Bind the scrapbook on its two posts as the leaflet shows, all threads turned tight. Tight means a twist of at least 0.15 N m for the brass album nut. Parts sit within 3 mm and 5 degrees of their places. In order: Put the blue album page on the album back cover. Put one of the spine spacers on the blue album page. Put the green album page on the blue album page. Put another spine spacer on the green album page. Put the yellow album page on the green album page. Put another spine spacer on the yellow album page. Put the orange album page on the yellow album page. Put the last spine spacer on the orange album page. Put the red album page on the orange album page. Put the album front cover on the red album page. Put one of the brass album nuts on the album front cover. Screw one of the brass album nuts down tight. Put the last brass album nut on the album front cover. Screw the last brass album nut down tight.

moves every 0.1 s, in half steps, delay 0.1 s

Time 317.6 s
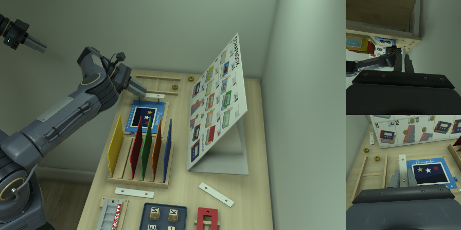C541 R480728542582557491489500401021e452674474 L390694561582557500500500600007e315607510

R500512497
R500518497
R499524499
R500526497
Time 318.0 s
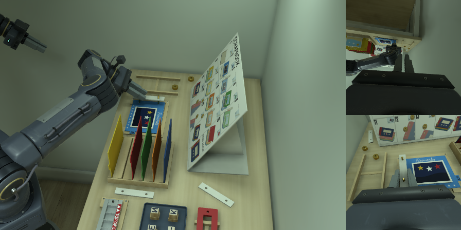C541 R480731542582557491489500401021e452676474 L390694561582557500500500600007e315607510

R500522497
R501512499
hold
hold
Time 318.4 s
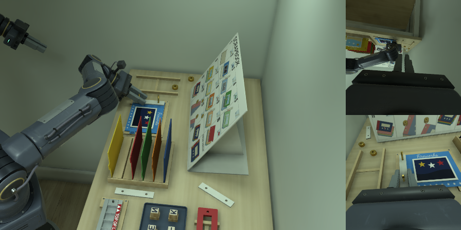C541 R480736542582557491489500401021e452678475 L390694561582557500500500600007e315607510

hold
R499498496500500500510 L500498497500500500519
hold
hold
hold
